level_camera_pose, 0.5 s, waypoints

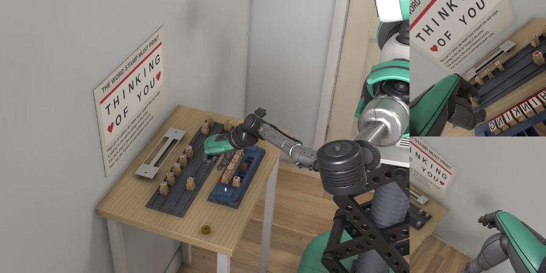R 243 661 1635, 0 100 0, -93 0 38, 96, tips 15 -12 123, 21 106 124, 4 106 125, -13 107 122, -28 104 102. L 27 1020 1214, -12 99 4, 92 13 -37, 9, tips 15 -29 124, 15 -65 125, 6 -42 72, -10 -41 63, -22 -39 59. Base. Camera 1939, 0 60 80, 100 0 0
R561665659500600500407500538096t500500500i500500500m500500500r500500500l500500500 L507755554488599504592513463009t500500500i500500500m500500500r500500500l500500500 B500500500

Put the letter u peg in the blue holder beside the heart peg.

L482756563485599506591516462009m500499501r500501503
